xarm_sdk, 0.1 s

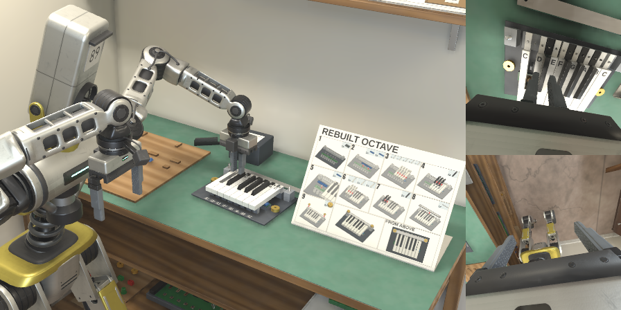R 322 -113 341, 0 0 -100, 0 -100 0, 110. L 219 557 83, 0 0 -100, 99 -11 0, 18. Base. Camera 1093 -970 1033, -45 77 -46, 86 51 2
right.set_servo_cartesian([322.2, -112.5, 341.2, -179.9, 0.0, 0.0])
right.set_gripper_position(850)
left.set_servo_cartesian([219.3, 557.5, 83.1, 180.0, 0.1, 83.7])
left.set_gripper_position(139)
base.move(0.0, 0.0, 0.0)

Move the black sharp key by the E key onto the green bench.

left.set_servo_cartesian([218.8, 558.3, 67.1, 180.0, 0.0, 83.7])
base.move(0.1, 0.0, 0.0)
